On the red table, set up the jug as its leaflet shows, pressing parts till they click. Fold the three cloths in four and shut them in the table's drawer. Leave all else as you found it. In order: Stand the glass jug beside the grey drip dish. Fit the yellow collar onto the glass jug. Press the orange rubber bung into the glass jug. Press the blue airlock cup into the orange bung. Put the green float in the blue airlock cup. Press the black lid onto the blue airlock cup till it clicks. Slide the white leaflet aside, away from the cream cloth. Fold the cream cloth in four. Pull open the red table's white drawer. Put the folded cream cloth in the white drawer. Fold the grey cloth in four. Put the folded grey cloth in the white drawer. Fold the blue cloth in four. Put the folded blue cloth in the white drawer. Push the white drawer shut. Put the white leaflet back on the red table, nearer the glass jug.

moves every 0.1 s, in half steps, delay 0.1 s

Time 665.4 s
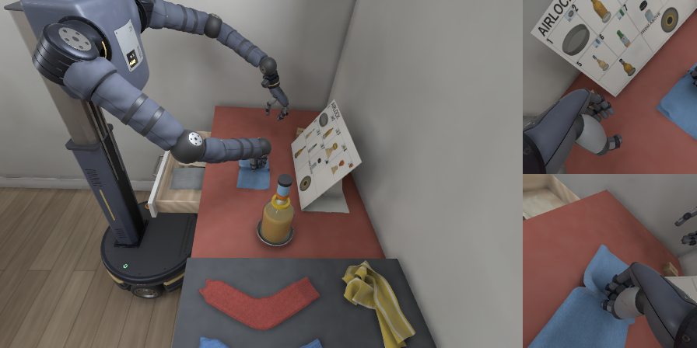C543 R508698471500600501496499600001t515537625i521554626m504551626r487548622l472549609e458618399 L528664526475597505405475521039t515480624i521426626m504426625r487426622l473424609e454589574

Rt500503499i499494499
Rt500508498i499497499m500496498
Rt501513497i499496498m501495498
Rt501517495i499494497m501494497
Rt501516495
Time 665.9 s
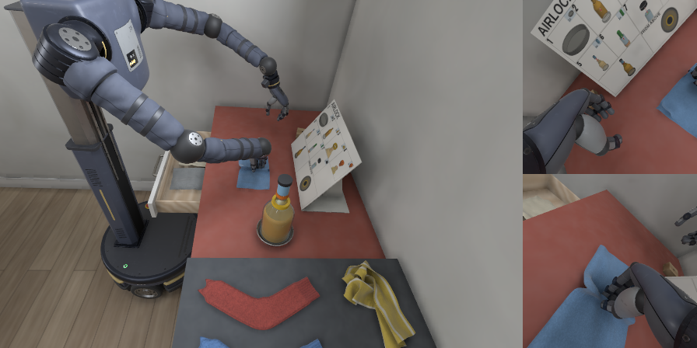C543 R508698471500600501496499600000t515536626i521553626m504551627r487547622l473549609e458618399 L528664526475597505405475521039t515480624i521426626m504426625r487426622l473424609e454589574

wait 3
R498498499497500501500t501518494i500491497m500492497
R498494499t501519493
R499490502i500490496
R499484502i499490496
R500480500e508486488
